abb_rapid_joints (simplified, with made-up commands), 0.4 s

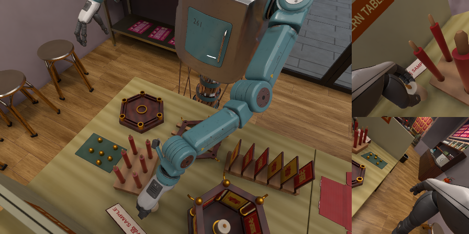R joints 19 104 -24 133 63 -47 53, 400 -380 1035, 0 0 -100, 100 0 0, 96, tips 15 -12 123, 24 105 124, 6 106 125. L joints 59 13 -34 44 23 -54 19, 688 236 860, 0 0 -100, -100 -4 0, 31, tips 15 -23 124, 24 -70 126, 7 -70 125. Torso joints 342. Base. Camera 762 377 1500, -47 -38 -80, -66 75 3
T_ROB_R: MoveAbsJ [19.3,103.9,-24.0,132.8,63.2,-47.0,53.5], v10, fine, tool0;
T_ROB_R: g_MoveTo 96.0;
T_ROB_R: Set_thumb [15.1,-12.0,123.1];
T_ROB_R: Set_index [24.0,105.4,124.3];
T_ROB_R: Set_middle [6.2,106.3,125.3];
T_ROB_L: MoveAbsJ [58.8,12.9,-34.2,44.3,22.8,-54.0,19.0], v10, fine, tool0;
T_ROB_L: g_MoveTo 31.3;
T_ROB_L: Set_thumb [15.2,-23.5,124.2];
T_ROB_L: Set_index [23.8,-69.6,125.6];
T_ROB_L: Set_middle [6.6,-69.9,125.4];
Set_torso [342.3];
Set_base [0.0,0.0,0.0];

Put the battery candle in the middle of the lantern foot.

T_ROB_R: MoveAbsJ [19.4,104.0,-24.1,132.8,63.2,-47.0,53.5], v10, fine, tool0;
T_ROB_R: Set_index [24.1,105.5,124.3];
T_ROB_R: Set_middle [6.1,106.3,125.3];
T_ROB_L: MoveAbsJ [53.9,18.4,-33.2,66.9,21.7,-68.7,24.9], v300, fine, tool0;
T_ROB_L: g_MoveTo 15.9;
T_ROB_L: Set_thumb [16.0,-28.5,123.4];
T_ROB_L: Set_index [23.0,-66.4,124.4];
T_ROB_L: Set_middle [6.6,-67.5,124.5];
